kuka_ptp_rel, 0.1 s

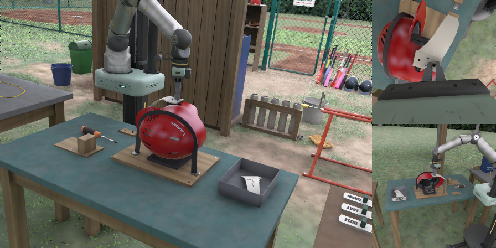R joints -46 46 26 77 -21 62 -40, 334 546 251, 0 0 -100, -91 -41 0, 8. Torso joints 539. Base. Camera 1495 1187 656, -83 -42 -37, -48 87 8

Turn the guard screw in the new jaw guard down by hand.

PTP_REL {A1 -1.54, A2 -0.25, A3 -2.56, A4 -0.29, A5 2.10, A6 0.04, A7 10.23}
GRIP(6.6)
